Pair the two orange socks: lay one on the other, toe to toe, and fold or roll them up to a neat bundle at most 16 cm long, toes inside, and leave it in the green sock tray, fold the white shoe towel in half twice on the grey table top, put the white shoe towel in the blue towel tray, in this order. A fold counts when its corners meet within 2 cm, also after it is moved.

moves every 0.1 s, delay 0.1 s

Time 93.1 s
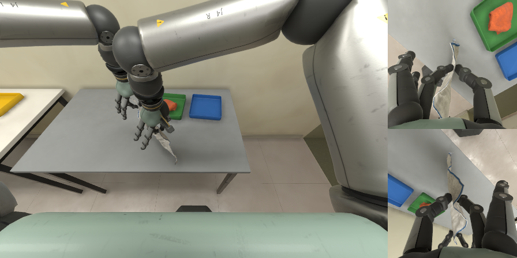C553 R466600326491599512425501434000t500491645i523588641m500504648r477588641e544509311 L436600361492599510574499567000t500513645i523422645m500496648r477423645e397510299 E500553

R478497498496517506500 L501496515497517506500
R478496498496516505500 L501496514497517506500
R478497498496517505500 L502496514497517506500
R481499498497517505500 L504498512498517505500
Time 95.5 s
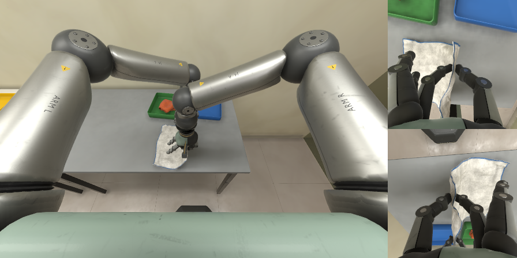C553 R496641326498600506400498500000t500492645i523588641m500504648r477588641e563535321 L497641374498598519600503500000t500513645i523422645m500496648r477423645e447537322 E500553

R531532499 L531531499501500498500
R529531498500500499500 L529530499
R525528498500500499500 L525529499
R521525499 L522526499e526530494
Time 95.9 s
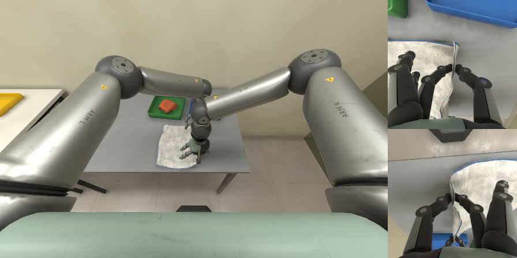C554 R509655325500600506400500500000t500492645i523588641m500505648r477588641e571544321 L510655374500598520600501500000t500513645i523422645m500496648r477423645e459549321 E500553

R518523499 L518522499e521529493
R513517499 L513517499e517523493
R509512499 L510512499e514519493
R506509498 L506509498
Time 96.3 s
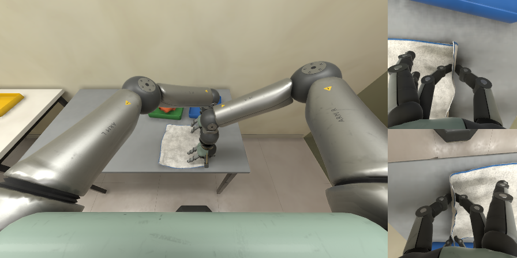C553 R516664325500600506400500500000t500492645i523588641m500505648r477588641e575549320 L517665374500598520600501500000t500513645i523422645m500496648r477423645e467559318 E500553

R503504499 L503504499
R501501499 L500501499
hold
hold
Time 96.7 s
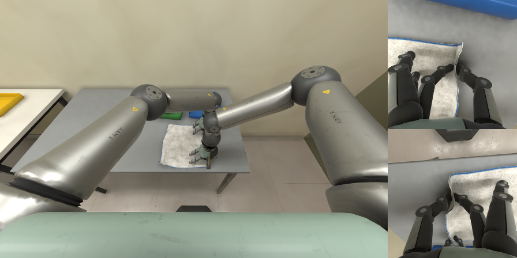C553 R518666325500600506400500500000t500492645i523588641m500505648r477588641e576550320 L519667374500598520600501499000t500513645i523422645m500496648r477423645e468560318 E500553

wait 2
R498499500 L498499499
L497499500
R498499499
hold
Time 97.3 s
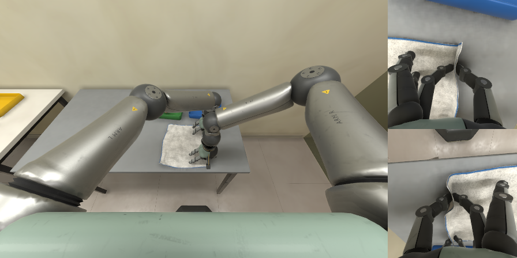C553 R518666325500600506400500500000t500492645i523588641m500505648r477588641e576550320 L518667374500598520600500499000t500513645i523422645m500496648r477423645e468560318 E500553

hold
L499498498
Rt500524487i500502499m500463475r500502499 Lt500476487i500498499m500536475r500497499
Rt500530480m500455462 Lt500469481m500544464r500498499e498511499
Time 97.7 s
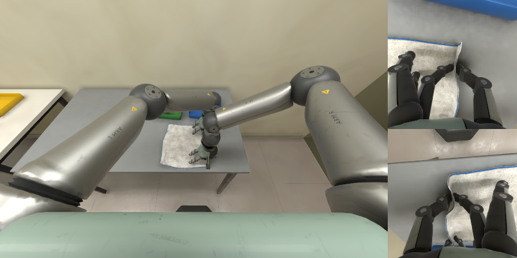C553 R517666325500600506400500500000t500492645i523588641m500505648r477588641e576550320 L518667374500598520600500499000t500513645i523422645m500496647r477422645e468560318 E500553

Rt500531479i500501499m500454461r500501499 Lt500468480i500499500m500545462r500499500e495516498
L499500499i500501500e497518497
Ri500499501r500499501 Lr500501501e498517497
Ri500497502r500497502 Le498516497
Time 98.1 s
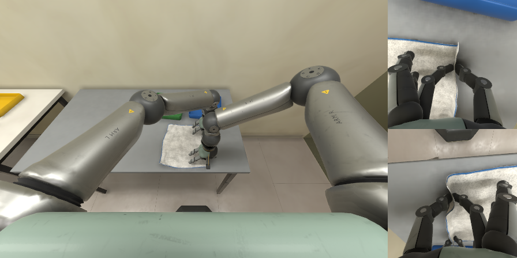C553 R517666325500600506400500500000t500492645i523589640m500504648r477589640e576550320 L518667374500598520600500499000t500513645i523422645m500496647r477421645e465567318 E500553

Le498515496
Rt500530481i500499501m500455463r500499501 Lt500469481i500499500m500544464e500513496
R501500499t500519488i500505497m500469477r500505497 L500499498t500479488i500492497m500531478r500493496
R502500499t500498497i500511492m500497493r500511492 L502499499t500498496i500483491m500502494r500486492
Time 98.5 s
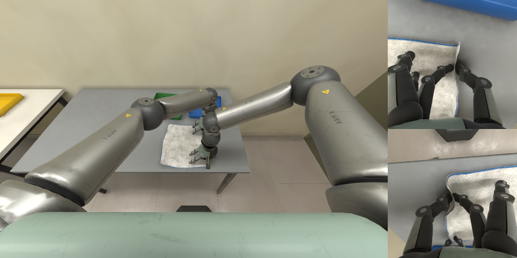C553 R518666325501600506400501500000t500492645i523588641m500505648r477588641e576550320 L518667374499598520600501500000t500513645i523420644m500496647r477421645e464571317 E500553

R503500499t500484500i500509493m500517499r500509493 L503499499t500511499i500483489m500483499r500478486
R503500499t500482501m500519499 L504499498t500513500i500487491m500480500r500482487
R504500499t500482502i500505496m500519501r500505496 L504499498t500514502i500490492m500480502r500489491
R506501499t500492501m500508501 L505498498t500507501i500493494m500491501
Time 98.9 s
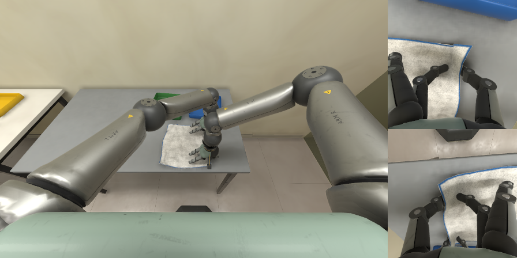C553 R519667325500600506400500500022t500480645i523593637m500519646r477593637e577550320 L520667374499598520600501499022t500521644i523403634m500481646r477400632e466571316 E500553

R509501499t500498500 L508498498t500502500m500498500r500496496
R511501498i500504497m500499500r500504497 L511499499m500501500r500496496
R513500499i500504497r500504497 L513499498
R514499499i500504497r500504497 L514499498
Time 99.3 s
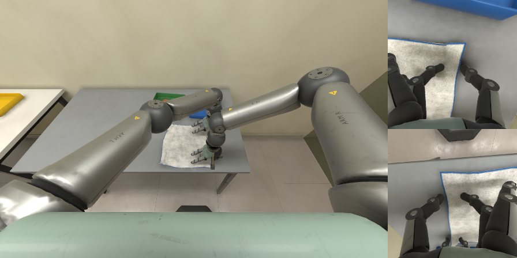C553 R524667325500600506400500500031t500475645i523597634m500524647r477597634e582550319 L525667374500598520600501500030t500525645i523398629m500476647r477402633e474571313 E500553

R513499499i500504496r500504496 L513499499
R511497499i500504496r500504496 L510497498r500496496
R506491499 L504490498
R500484499 L498483499
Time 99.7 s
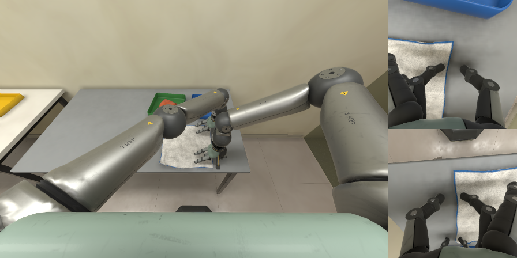C553 R529666325500600506400500500031t500475645i523602630m500523646r477601630e586548318 L529666374499598520600501499030t500524644i523397629m500477647r477402633e481571310 E500553

R492475498e498482500 L490474500
R483469497499500500500e490479502 L481469501r500494494
R473470494e482484504 L470470503498500499500
R464475491498500500500e473488506 L462475505497500499500r500496496
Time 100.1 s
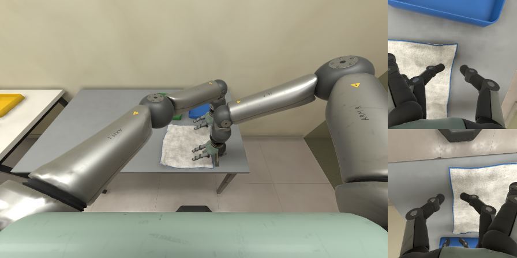C553 R524656325500600505400500501031t500475645i523602629m500523646r477602629e585543318 L525656375500598520600501499030t500524644i523397629m500477647r477402633e472566315 E500553

R460478491 L458478507496500500500r500496496
R457481491498500500500 L457481507496501500500
R456487490 L455487507497501500500r500496496e467489508
R455492490498500500500 L454493507497500500500e470488506
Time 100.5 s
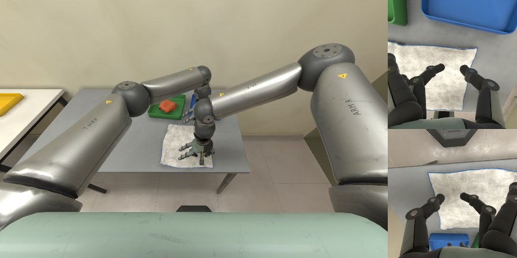C553 R504647320500600502400500500031t500475645i523602629m500523646r477602629e568538321 L504647379500599514600500499030t500524644i523397629m500477647r477402633e451559322 E500553

R456496490 L455496508496500500500e476483503
R459498490499500500500 L459498507496500500500e481484501
R470500492499500500500 L469499505r500496496e487486502
R482499495 L481499502499500500500e493491501
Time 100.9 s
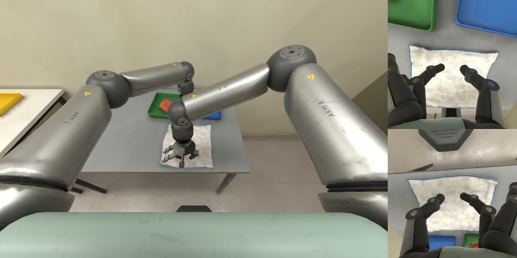C554 R488646317500600500400500501031t500475645i523602629m500523646r477602629e552539321 L488646382501600510600500499030t500524644i523397629m500477647r477402633e441552323 E500553

R493499497 L492499500e499496500
L499499499
Lr500496496
R501500499
